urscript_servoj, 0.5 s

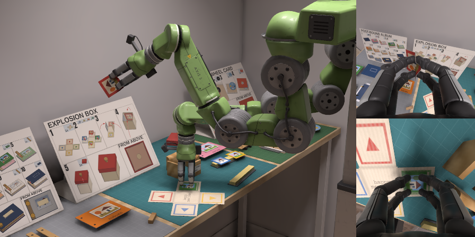R joints -33 15 52 22 35 -109 124, 515 84 27, -1 0 -100, 55 -83 0, 15, tips 18 -17 146, 18 14 147, -18 14 146, -18 -18 146. L joints 17 -12 85 78 42 -119 128, 585 338 441, 80 19 -57, 23 -97 -1, 0, tips 18 6 146, 18 -6 145, -18 -6 145, -18 6 146. Torso joints 729. Base. Camera -547 1414 833, 60 -73 -32, -77 -63 -1
servoj([-0.5734, 0.2597, 0.9094, 0.3912, 0.6135, -1.8986, 2.1680]) # right
rq_move(226) # right
set_thumb([0.018, -0.017, 0.146]) # right
set_index([0.018, 0.014, 0.147]) # right
set_middle([-0.018, 0.014, 0.146]) # right
set_ring([-0.018, -0.018, 0.146]) # right
servoj([0.2883, -0.2027, 1.4874, 1.3568, 0.7409, -2.0711, 2.2409]) # left
rq_move(255) # left
set_thumb([0.018, 0.006, 0.146]) # left
set_index([0.018, -0.006, 0.145]) # left
set_middle([-0.018, -0.006, 0.145]) # left
set_ring([-0.018, 0.006, 0.146]) # left
set_torso([0.729])
set_base([0.000, 0.000, 0.0000])

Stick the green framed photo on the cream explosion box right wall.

servoj([-0.5569, 0.2753, 0.8713, 0.3900, 0.5952, -1.8632, 2.1341]) # right
rq_move(255) # right
set_thumb([0.018, -0.011, 0.145]) # right
set_index([0.018, 0.006, 0.143]) # right
set_middle([-0.018, 0.007, 0.143]) # right
set_ring([-0.018, -0.009, 0.143]) # right
servoj([0.2884, -0.2035, 1.4874, 1.3580, 0.7408, -2.0707, 2.2404]) # left
set_thumb([0.019, -0.010, 0.138]) # left
set_index([0.019, 0.010, 0.137]) # left
set_middle([-0.017, 0.009, 0.138]) # left
set_ring([-0.017, -0.010, 0.138]) # left
set_base([0.000, 0.000, 0.0001])
